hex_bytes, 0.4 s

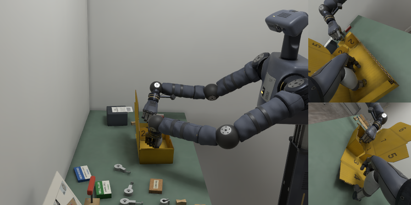R 11 797 1766, -19 97 -17, -5 -18 -98, 33, tips 14 9 110, 17 70 108, 6 43 75, -10 40 66, -22 40 60. L 41 810 1500, -5 100 1, 0 1 -100, 26, tips 15 -19 124, 15 -75 126, 7 -44 74, -10 -40 66, -22 -39 59. Base. Camera 1678, 1 35 94, 100 -4 0

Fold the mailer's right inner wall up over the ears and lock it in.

7FF83E7B185D7F87EFD7F8008008008067A6802800800800800800800800800800800800800800800800E2C8077EE7FF802813800800800800800800800800800800800800803
